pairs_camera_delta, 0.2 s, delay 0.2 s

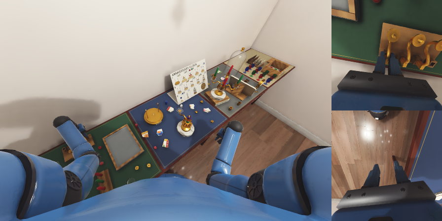R 402 224 820, 0 58 81, -76 -53 38, 41. L -604 193 824, -3 56 83, -78 50 -37, 14. Base. Head -1 54. Camera 1622, 0 -58 -81

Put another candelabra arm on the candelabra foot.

L: position x=+0 y=-5 z=-7 grip=-14 | base forward=+0 left=+0 turn_left=+0.0
